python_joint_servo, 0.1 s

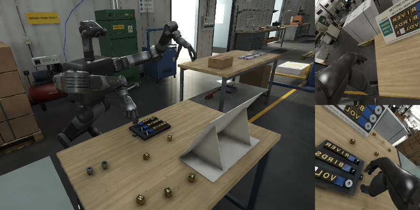R joints 111 27 -110 129 65 -95 131, 400 -105 88, 0 0 -100, 88 -48 0, 39, tips 15 20 124, 24 74 126, 6 74 125, -10 40 64, -21 39 57. L joints 104 52 -56 86 73 -100 27, 540 339 356, 0 0 -100, -100 1 0, 96, tips 15 12 123, 21 -106 124, 4 -106 125, -13 -107 122, -28 -104 102. Torso joints 246. Base. Camera 980 -852 612, -44 79 -42, 88 47 -4
right.servo_j([1.935, 0.479, -1.921, 2.253, 1.134, -1.659, 2.286])
right.gripper.move(0.039)
right.move_thumb(0.015, 0.020, 0.124)
right.move_index(0.024, 0.074, 0.126)
right.move_middle(0.006, 0.074, 0.125)
right.move_ring(-0.010, 0.040, 0.064)
right.move_little(-0.021, 0.039, 0.057)
left.servo_j([1.823, 0.913, -0.978, 1.500, 1.270, -1.743, 0.467])
left.gripper.move(0.096)
left.move_thumb(0.015, 0.012, 0.123)
left.move_index(0.021, -0.106, 0.124)
left.move_middle(0.004, -0.106, 0.125)
left.move_ring(-0.013, -0.107, 0.122)
left.move_little(-0.028, -0.104, 0.102)
torso.move(0.246)
base.move(0.000, 0.000, 0.000)

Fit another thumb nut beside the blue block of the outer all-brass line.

right.servo_j([1.983, 0.803, -1.999, 2.359, 0.956, -1.410, 1.844])
right.move_index(0.023, 0.073, 0.126)
right.move_middle(0.006, 0.073, 0.126)
right.move_ring(-0.010, 0.040, 0.066)
right.move_little(-0.020, 0.039, 0.058)
